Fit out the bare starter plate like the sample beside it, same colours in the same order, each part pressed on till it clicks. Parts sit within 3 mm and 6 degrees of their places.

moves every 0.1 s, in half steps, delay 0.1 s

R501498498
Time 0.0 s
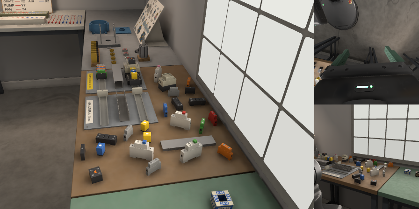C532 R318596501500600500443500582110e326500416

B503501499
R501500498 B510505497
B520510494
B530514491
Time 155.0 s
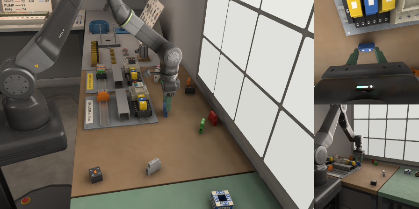C532 R515652486500600500488500599050e452525481

hold
R498498499500500500460
R498500499500500500460
R498500499500500500460
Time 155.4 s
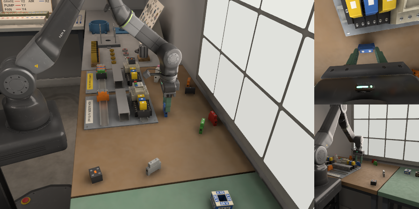C532 R515652486500600500488500599049e452525481

R498498499500500500461
hold
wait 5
R497482501
R496462500500502500500
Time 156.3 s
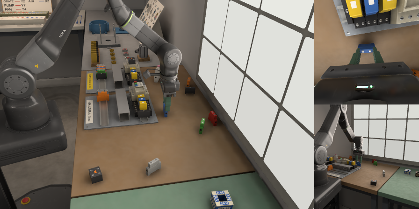C532 R515652486500600500488500599037e453525481

R486438502500508500500
R473420505500516500500
R454418508500528500500
R436428513500538500500
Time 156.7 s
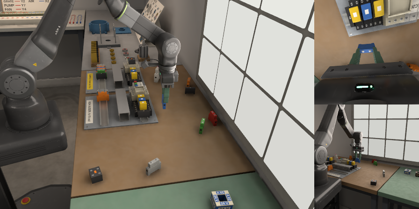C532 R512640487500600500494500600037e444518479

R420444516500548500500
R411458518499554502500
R405472520499556502500
R403484521500560500500
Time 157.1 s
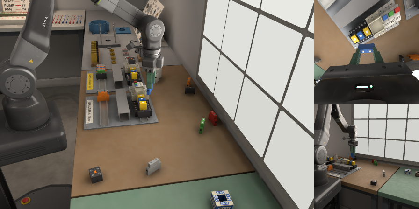C532 R496627490500600500529500596037e427508476

R401496520500560500500
R402504518502560501500
R402514518502560501500
R404524517502560501500
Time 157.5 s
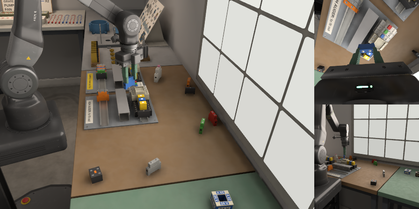C532 R474626495501600500568500573037e411502474

R409534517500558500500
R413544517499552502500
R428558515502544501500
R445564511502536501500
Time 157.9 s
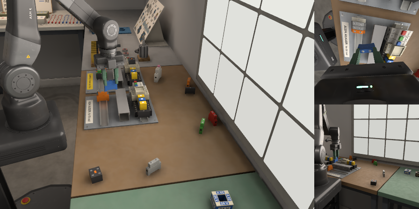C532 R453634499500600499593500537037e404500475

R466556505502522501500
R486540502500510500500
R496522498
hold
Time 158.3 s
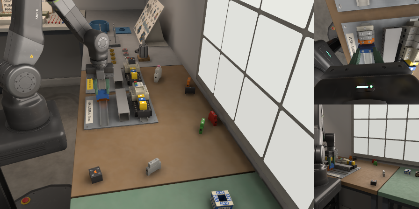C532 R445646500500600500598500520037e409503484

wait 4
R500500500
hold
hold
hold
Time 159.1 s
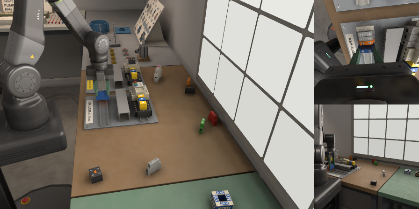C532 R445647500500600500598500519037e410504485

R500506504
R498514508
R497514505
R500512500
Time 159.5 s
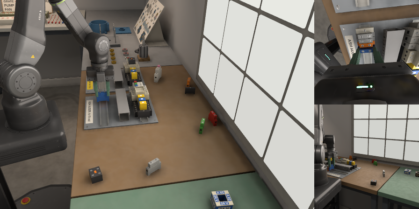C532 R445649502500600499598500519037e411505487

R501514498
R499516497
R499522497500500500500
R499526497
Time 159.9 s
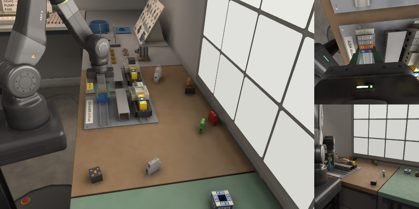C532 R445650502500600500598500520037e413506489

R499528497
R499526497
R499518497
R499508497
R499500497
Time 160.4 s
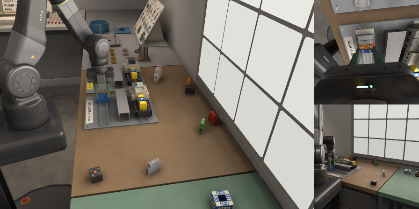C532 R445650502500600500598500520037e413506489

R499496497
R499494497
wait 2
R499494497500500500510
R499494497500500500508
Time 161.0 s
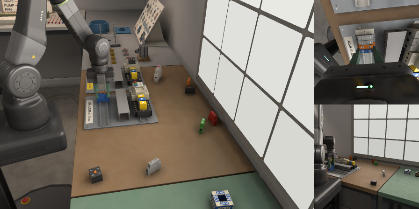C532 R445650502500600500598500520037e412506489

hold
hold
hold
hold
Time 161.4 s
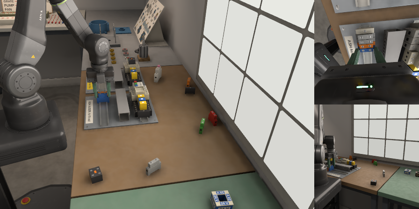C532 R445650501500600500598500520045e412506488

R500490500
R503472499
R517456506500494500500
R546448520498484499500
